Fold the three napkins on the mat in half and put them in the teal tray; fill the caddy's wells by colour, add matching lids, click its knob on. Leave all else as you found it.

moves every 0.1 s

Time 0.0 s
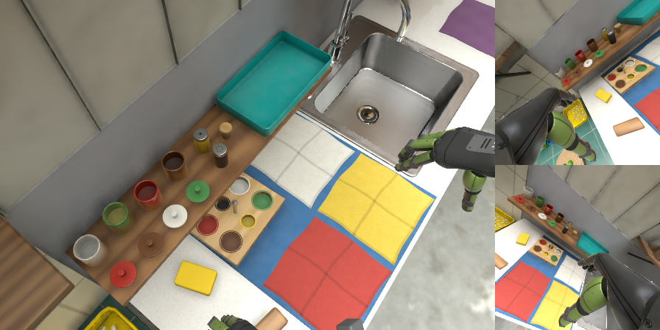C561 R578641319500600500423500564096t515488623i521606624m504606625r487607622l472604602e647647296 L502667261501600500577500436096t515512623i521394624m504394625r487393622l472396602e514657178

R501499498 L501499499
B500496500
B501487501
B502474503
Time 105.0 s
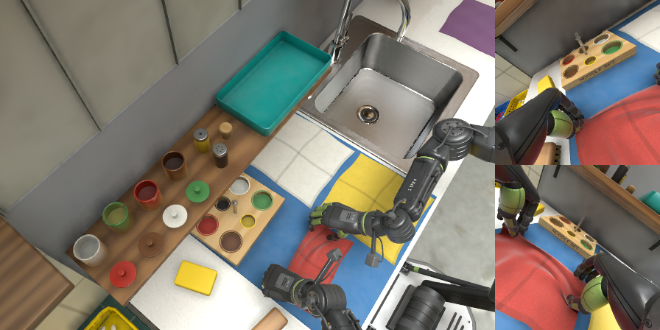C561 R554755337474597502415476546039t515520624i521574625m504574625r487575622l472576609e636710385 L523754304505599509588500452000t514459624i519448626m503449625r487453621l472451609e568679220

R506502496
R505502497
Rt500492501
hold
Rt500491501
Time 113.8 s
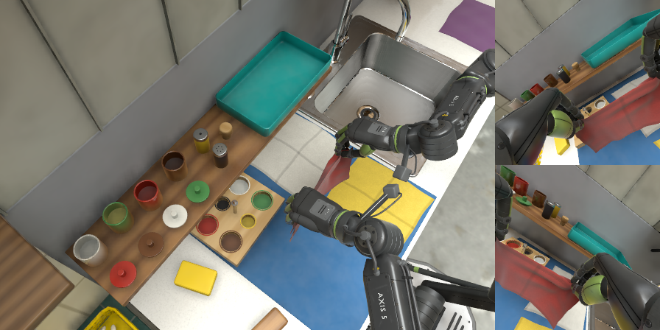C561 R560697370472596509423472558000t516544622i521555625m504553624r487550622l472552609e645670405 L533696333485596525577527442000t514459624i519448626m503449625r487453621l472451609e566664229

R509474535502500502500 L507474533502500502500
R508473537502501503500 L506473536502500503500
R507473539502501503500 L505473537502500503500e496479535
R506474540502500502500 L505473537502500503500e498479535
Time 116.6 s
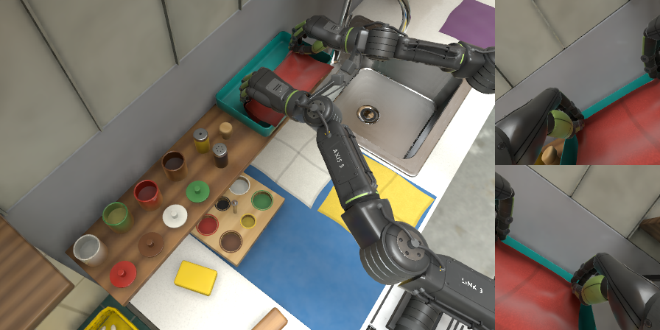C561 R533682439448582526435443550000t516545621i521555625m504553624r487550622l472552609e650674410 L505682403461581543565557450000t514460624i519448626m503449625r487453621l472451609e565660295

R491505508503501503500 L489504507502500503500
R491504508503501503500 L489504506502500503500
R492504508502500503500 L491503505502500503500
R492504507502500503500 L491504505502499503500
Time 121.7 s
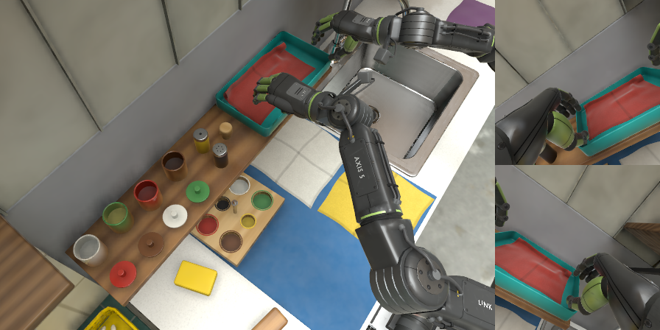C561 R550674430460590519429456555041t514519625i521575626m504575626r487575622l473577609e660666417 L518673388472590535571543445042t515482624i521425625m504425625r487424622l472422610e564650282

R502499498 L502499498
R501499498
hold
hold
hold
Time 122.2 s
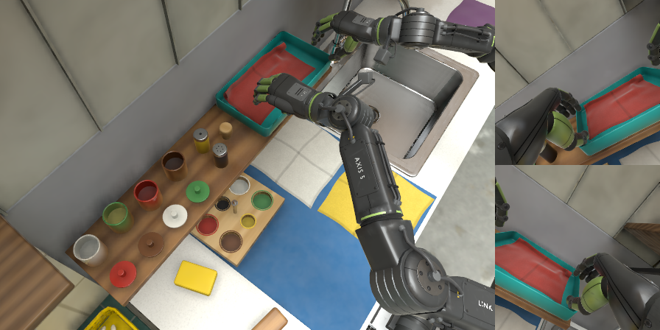C561 R550674430460590519429456555041t514519625i521575626m504575626r487575622l473577609e660666416 L518673388472590535571543445042t515482624i521425625m504425625r487424622l472422610e564650281

R498501500498500499500m500499500 L498501503499500499500t500499500l500501500
R493503502497500497500t501501500i500499500r500499500l500499500 L495503507497500497500i500499500r500501500
R486506505496500494500 L491507511495500494500t501494500i500502500m500501500
R482509507495500493500m500499500 L488510515494500492500t500500501i500499500m499500500l500501500
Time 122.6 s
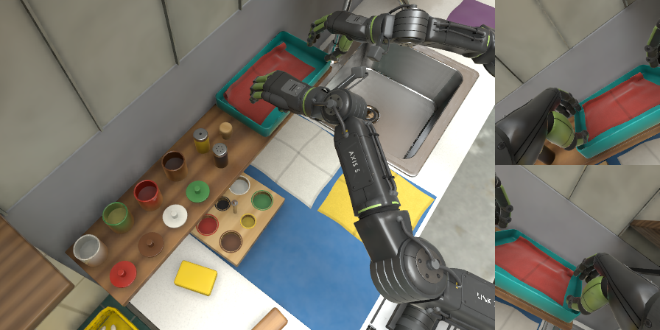C561 R547676431464592515426463556040t515520625i521574626m504574626r487575622l473577609e655665413 L516675391477592531573537443040t515480624i521425625m504425625r487425622l472423609e565651288

R480511508494500492500 L486512517494500492500t500494499i500503500m500502500
R482512507494500492500t500501500i500499500m500499500r500499500l500499500 L487513516495500493500t499500500i500499500m500501500r500501500
R487511504496500494500 L491512512496500495500t500501500i500501500
R492510502498500497500 L495510506497500497500
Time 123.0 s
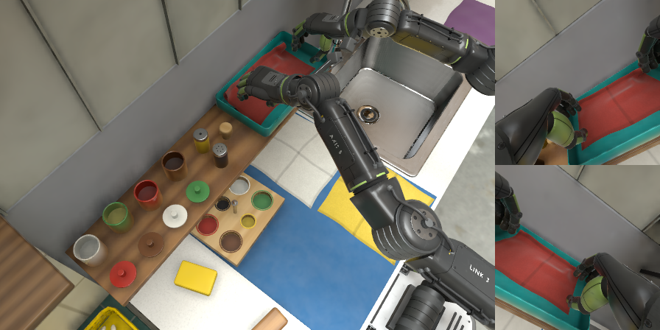C561 R539682434476597506423477559038t515520625i521574626m504573626r487574622l473576609e642664399 L510682398488597523577524440037t515478624i521426625m504426625r487426622l472424609e572657306

R498509500499501499500 L499509501498499498500
R502509499 L501510499
R503509499 L503510498
R503510499 L502510497
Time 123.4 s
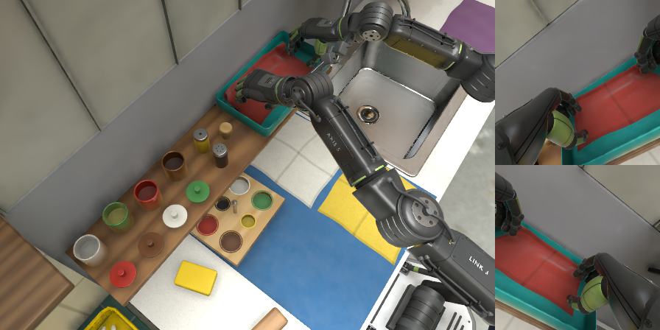C561 R538686434477597505423478560038t515520625i521573626m504573626r487574622l473576609e639665397 L509686399490597521578521440038t515479624i521427625m504426625r487426622l472424609e574660310

R502510498 L502510497
R502509498 L502509498
R503508499 L502508498
R503508499 L503507498
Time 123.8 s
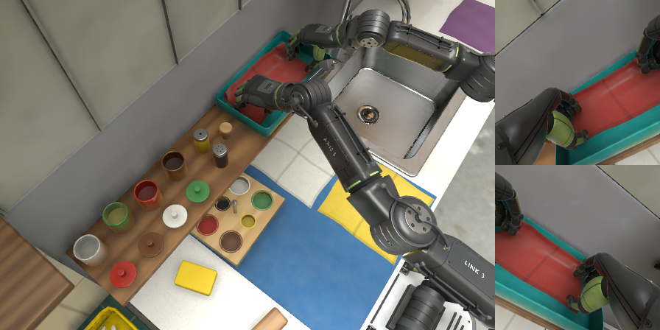C561 R538691434477597506423478560038t515520625i521573626m504573626r487574622l473576609e641668400 L509691399489597521578521441038t515479624i521427625m504426625r487426622l472424609e572662308

R503507499 L503506498
R502505498 L502505498
R502506499 L501504498
R501507499 L501503499
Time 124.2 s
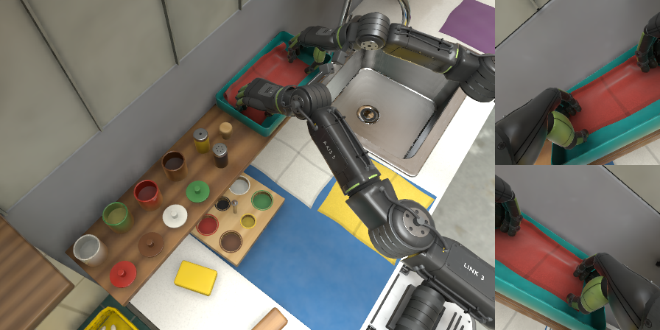C561 R538692434476597506423478560036t516523624i521573626m504573626r487574622l473576609e641669401 L510693398489597521578521441037t515478624i521427625m504426625r487426622l472424609e571663307

Rt499497501
hold
Rt499495501 Lt499502500
hold
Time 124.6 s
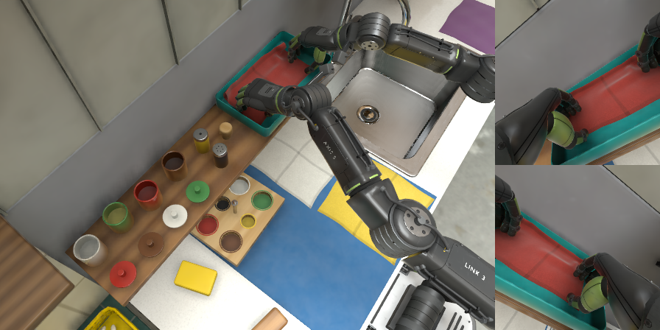C561 R538692434476597505423478560035t515523624i521573626m504573626r487574622l473576609e641669400 L510693398489597521578521441037t515478624i521427625m504426625r487426622l472424609e571663307

Rt499494501 Lt499503500
R500506500t499493501 L500503500
R499506501t499493500 L499502500501500501500
R498505502t499493500 L498502501t499503501
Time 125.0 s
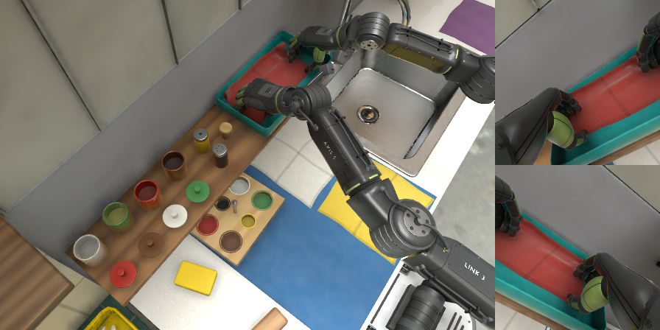C561 R538692434476597505423478560037t515522624i521573626m504573626r487574622l473576609e640669399 L509693398489597522578522441038t515479624i521427625m504426625r487426622l472424609e571663307

R497505502501500501500t499493500 L497502501
R497504502 L498502502500501501500
R497504503501500501500 L498502503
R497504503 L497502503501500501500
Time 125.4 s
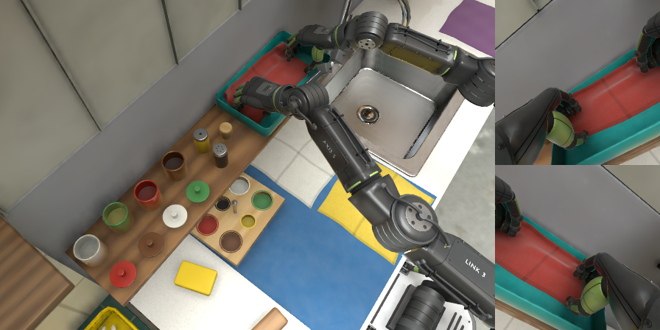C561 R536692435475597506423477559041t515517624i521573626m504573626r487574622l473576609e639669397 L508693400488597522577523440040t515481625i521427625m504426625r487426622l472424609e573664310

R497503503501500501500t499499501
R497503502t499500501 L498502501
R498503501t498501501 L498502501500500501500t501500500
Rt499502501
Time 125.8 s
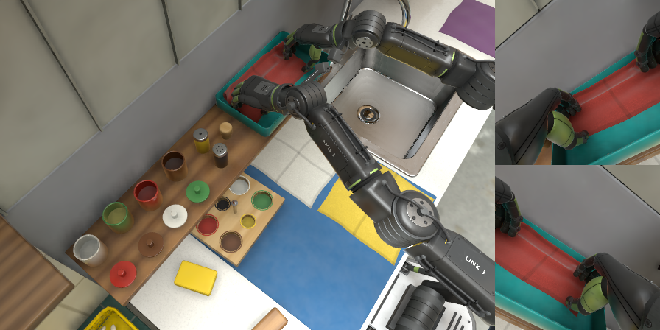C561 R535692436475597506423476559041t515517625i521573626m504573626r487574622l473576609e637668394 L507693400488597523577524441039t515481625i521427625m504426625r487426622l472424609e574664312

Rt499502500 Lt500499500
hold
Rt499501500
Rt499500500
Rt500505500i500493500m500494500r500494500l500496500 Lt500495500i500504500m500505500r500505500l500504500
Rt500506500
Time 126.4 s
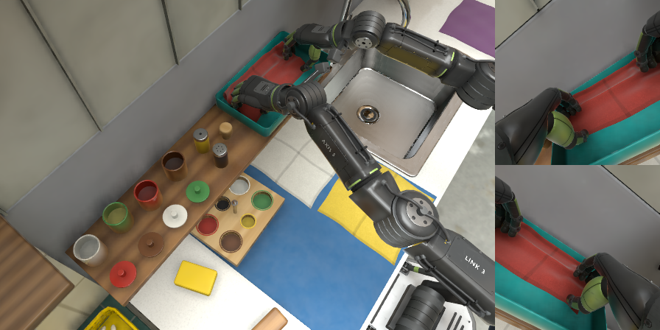C561 R535692436475597506423476559035t515522625i521572626m504572626r487572622l472575609e637668394 L507693400487597522577524441036t515478624i521428625m504428625r487427622l472425610e574664312

Ri500493500m500494500r500494500l500496500 L502502499t500495500i500504500m500505500r500506500l501504500
Rt500504500i500493500m500494500r500494500l500495500 Lt500496500i500504500m500505500r500506500l501505500
Rt500504500i500493500m500494500r500494500l500495500 Lt500497500i500504500m500505500r500506500l500505500
Rt500504500i500493500m500494500r500494500l500495500 Lt500497500i500504500m500505500r500506500l500505500
